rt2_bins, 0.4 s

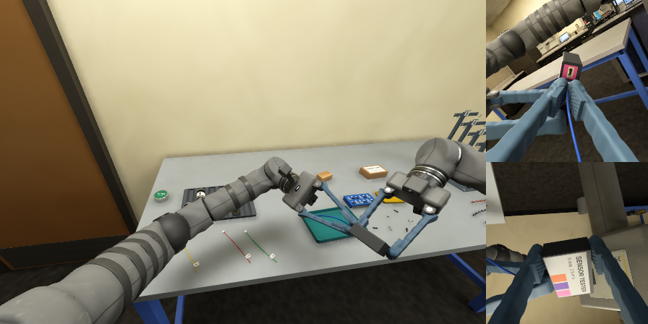R 441 -161 244, -67 54 -51, -65 -76 4, 53. L 438 -107 267, -67 -74 5, -56 45 -69, 0. Camera 106 26 599, 81 25 -53, 30 -96 0

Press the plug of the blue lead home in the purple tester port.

0 128 128 128 128 128 128 167 135 133 128 128 128 128 252
